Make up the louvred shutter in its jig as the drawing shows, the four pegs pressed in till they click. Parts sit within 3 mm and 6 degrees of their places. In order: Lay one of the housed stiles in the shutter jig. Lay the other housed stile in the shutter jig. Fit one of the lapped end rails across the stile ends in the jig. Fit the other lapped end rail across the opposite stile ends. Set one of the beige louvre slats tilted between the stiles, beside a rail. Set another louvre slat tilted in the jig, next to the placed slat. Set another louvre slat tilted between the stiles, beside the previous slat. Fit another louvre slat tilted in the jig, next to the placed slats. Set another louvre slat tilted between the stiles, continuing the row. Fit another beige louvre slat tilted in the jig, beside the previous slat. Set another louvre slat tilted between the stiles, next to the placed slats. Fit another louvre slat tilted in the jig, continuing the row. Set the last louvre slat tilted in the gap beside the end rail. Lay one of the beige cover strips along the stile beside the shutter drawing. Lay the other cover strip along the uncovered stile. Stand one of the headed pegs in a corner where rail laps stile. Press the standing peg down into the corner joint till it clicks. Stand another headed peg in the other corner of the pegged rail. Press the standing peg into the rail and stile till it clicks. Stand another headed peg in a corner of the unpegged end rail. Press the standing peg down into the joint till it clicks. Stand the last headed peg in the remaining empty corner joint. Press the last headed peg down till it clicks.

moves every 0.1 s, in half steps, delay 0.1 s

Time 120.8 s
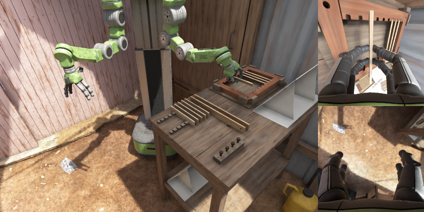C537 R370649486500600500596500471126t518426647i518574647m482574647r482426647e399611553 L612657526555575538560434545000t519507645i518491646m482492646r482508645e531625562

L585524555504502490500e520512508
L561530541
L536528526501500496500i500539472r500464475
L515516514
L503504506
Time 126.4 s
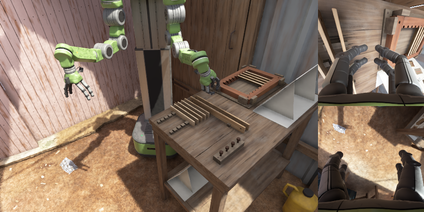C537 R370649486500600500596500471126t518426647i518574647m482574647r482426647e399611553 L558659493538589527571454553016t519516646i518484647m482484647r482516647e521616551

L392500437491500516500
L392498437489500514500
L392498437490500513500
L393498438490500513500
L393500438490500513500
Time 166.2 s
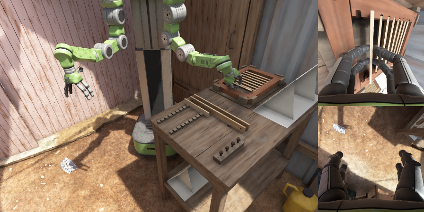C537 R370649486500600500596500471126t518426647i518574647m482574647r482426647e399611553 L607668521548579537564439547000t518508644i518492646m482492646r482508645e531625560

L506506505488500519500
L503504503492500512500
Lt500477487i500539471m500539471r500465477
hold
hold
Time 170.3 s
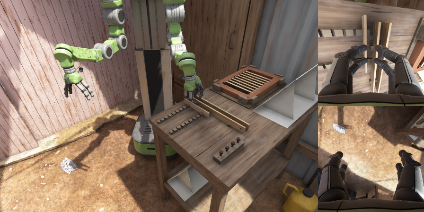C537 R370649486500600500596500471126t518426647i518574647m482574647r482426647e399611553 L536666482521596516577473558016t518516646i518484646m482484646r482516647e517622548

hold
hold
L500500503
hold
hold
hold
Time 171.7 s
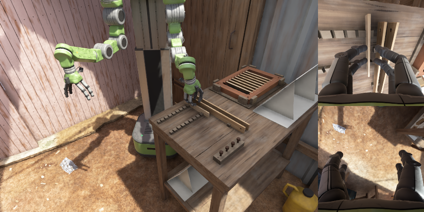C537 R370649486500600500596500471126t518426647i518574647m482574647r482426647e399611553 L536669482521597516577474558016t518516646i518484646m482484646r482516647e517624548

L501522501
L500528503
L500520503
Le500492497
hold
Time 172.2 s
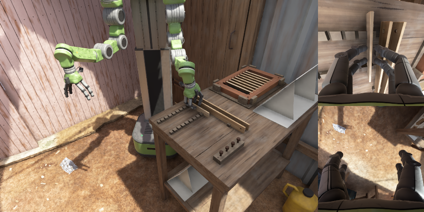C537 R370649486500600500596500471126t518426647i518574647m482574647r482426647e399611553 L536674482522596516577473558016t518516646i518484646m482484646r482516647e517627548

hold
L501500501t500498500i500502500m500502500r500497500
L501502501t500496500i500504500m500504500r500495500
Lt500496500r500495500
L499502501t500496500i500504500m500504500r500495500
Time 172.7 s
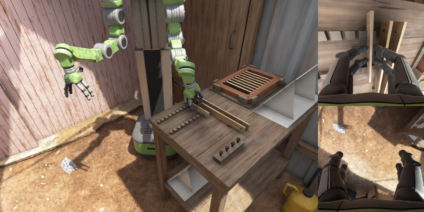C537 R370649486500600500596500471126t518426647i518574647m482574647r482426647e399611553 L536674482522596516577473558010t518512646i518487646m482487646r482512647e517627548

Lt500496500i500504500m500504500r500495500
L500502503t500496500i500504500m500504500r500495500
Lt500500501i500500501m500500501r500499499
L501500501t500490495i500515493m500515493r500484492
L501496501t500479488i500530482m500530482r500469481
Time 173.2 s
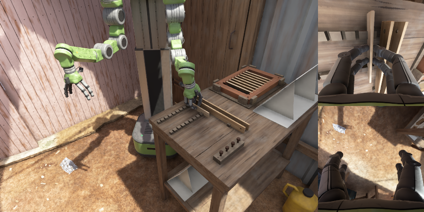C537 R370649486500600500596500471126t518426647i518574647m482574647r482426647e399611553 L536675482522596516577473558004t518509647i518489647m482489647r482509647e517627548

L501490501t500473482i500539472m500539472r500461471
L500470503r500462472
L504448504t500475484i500538474m500538474r500463473
L516428512503500497500r500464474
L535418519507500493500
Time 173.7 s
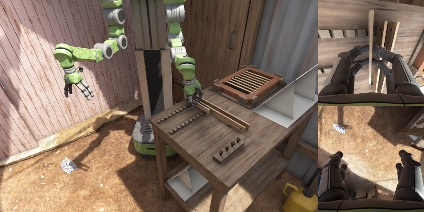C537 R370649486500600500596500471126t518426647i518574647m482574647r482426647e399611553 L537665483523596516577472558000t518507645i518490645m482490645r482507645e518620548

L565444533511500486500
L592478545515500478500
L608496552518502475500
L609498553518502475500
L609500556516500474500
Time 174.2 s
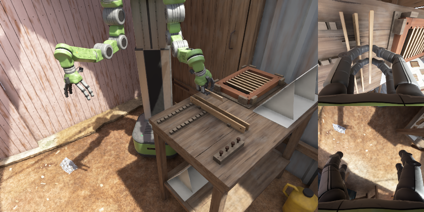C537 R370649486500600500596500471126t518426647i518574647m482574647r482426647e399611553 L561657494539588527571453553000t518507645i518490645m482490645r482507645e521615552

L609500556516500474500
L608500555516502474500
L606502553516502474500
L598514551512500478500
L581526546508500483500
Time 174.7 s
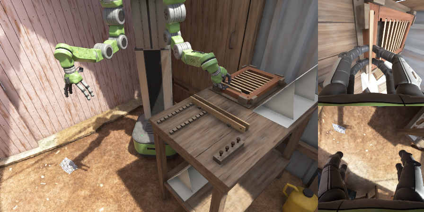C537 R370649486500600500596500471126t518426647i518574647m482574647r482426647e399611553 L589658509555574538559433545000t518507645i518490645m482490645r482507645e526621556

L555532535505502489500
L533530523
L514520511
L503506506
hold
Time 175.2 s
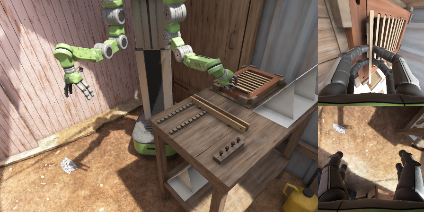C537 R370649486500600500596500471126t518426647i518574647m482574647r482426647e399611553 L598664514559570540556429543000t518507645i518490645m482490645r482507645e527626558

hold
hold
L506506505
L512512511501498501500t500476485i500538473m500538473r500464475
L507510513
L499504510
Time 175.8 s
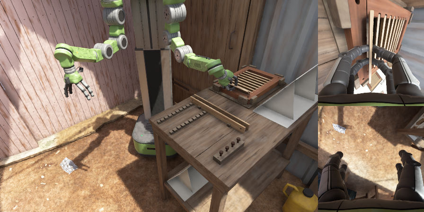C537 R370649486500600500596500471126t518426647i518574647m482574647r482426647e399611553 L599666515559570541556429543000t518507645i518490645m482490645r482507645e527627558

L497502509500498500500
L500502506501498501500
L503504506503496503500
L503504506502496504500
L504504504496498510500
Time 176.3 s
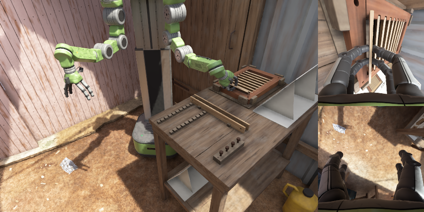C537 R370649486500600500596500471126t518426647i518574647m482574647r482426647e399611553 L599666516557570543556429542000t518507645i518490645m482490645r482507645e528626558

L507502504489500517500
L506502505486500517500
L504502504488500516500
L503502503488500516500r500465476
L503502503489500514500
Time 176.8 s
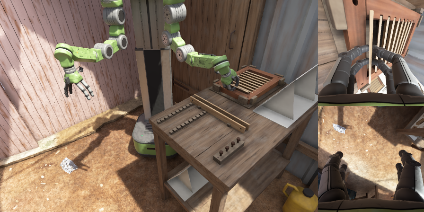C537 R370649486500600500596500471126t518426647i518574647m482574647r482426647e399611553 L601667517547581536564441549000t518506645i518490645m482490645r482506645e530625559

L501502501493500510500
hold
L499502501
hold
Lt500477486i500539472m500539472r500465477
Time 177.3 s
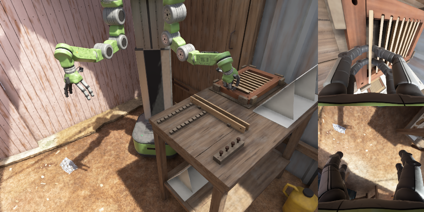C537 R370649486500600500596500471126t518426647i518574647m482574647r482426647e399611553 L601667517542584533568446551000t518506644i518490645m482490646r482506645e531625559

hold
Lt500482491i500531481m500531481r500473485
Lt500494497i500512495m500512495r500490496
L499500501t500501500i500499500m500499500r500500501
Lt500501500r500501500
Lt500502499i500499499m500499499r500501499
L501498501t500502499i500499499m500498499r500501499
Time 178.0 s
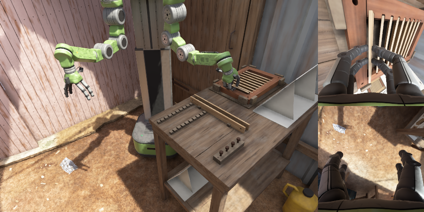C537 R370649486500600500596500471126t518426647i518574647m482574647r482426647e399611553 L601667517542585533568447551005t518509645i518488646m482488646r482509646e531625559

Lt500503500i500497500m500497500r500502500
L503496503i500497500m500497500r500502500
L502496504i500499500
Lm500499500r500503500
Lt500503501i500499500r500504500
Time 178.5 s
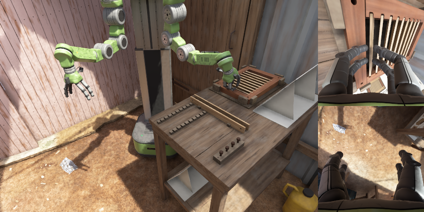C537 R370649486500600500596500471126t518426647i518574647m482574647r482426647e399611553 L601667517542585533568447551011t518512645i518485646m482485646r482511645e531625559

Lm500499501r500504501
Lt500503501i500499501r500503501
Lt500502501
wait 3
Li500499500m500499500
hold
hold
L487478493m500498501
L473456480
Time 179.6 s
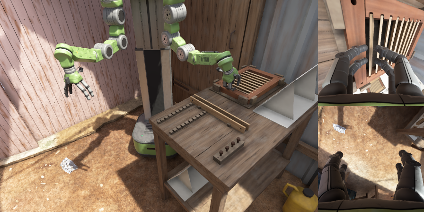C537 R370649486500600500596500471126t518426647i518574647m482574647r482426647e399611553 L601667517542585533568447551016t518516646i518484646m482484646r482515646e531624559

L455442460497500503500m500499500
L439446440496500507500
L430466417493500510500r500501500
L425492402490500513500t500501500m500501500
L425504396488500516500
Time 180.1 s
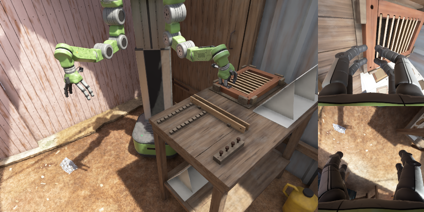C537 R370649486500600500596500471126t518426647i518574647m482574647r482426647e399611553 L586655501538588529570452553016t518516646i518484646m482483646r482516646e530616549

L426506395486500517500
L425506396486500517500
L425506399486500515500
L432518409488500513500
L444532425489500512500
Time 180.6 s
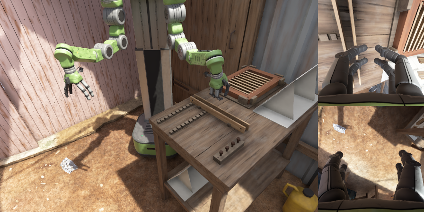C537 R370649486500600500596500471126t518426647i518574647m482574647r482426647e399611553 L567658472526595520575467557017t518517646i518484647m482484647r482516646e529613531

L465542456492502509500
L487542485
L500528500
hold
L500500503
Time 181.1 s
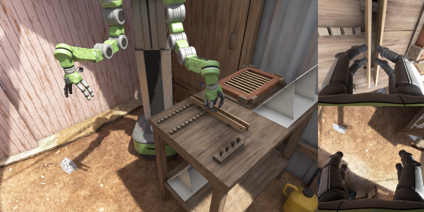C537 R370649486500600500596500471126t518426647i518574647m482574647r482426647e399611553 L561667464521596516577473558017t518517646i518484647m482484647r482516646e529618528

hold
hold
hold
hold
hold
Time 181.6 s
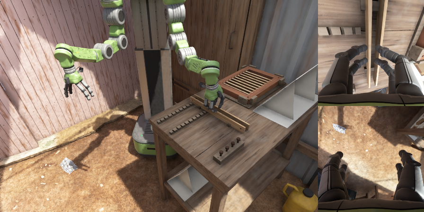C537 R370649486500600500596500471126t518426647i518574647m482574647r482426647e399611553 L560667464521596516577474558017t518517646i518484647m482484647r482516646e529618528

hold
hold
L500496503
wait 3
L500506503
L500514503500498500500
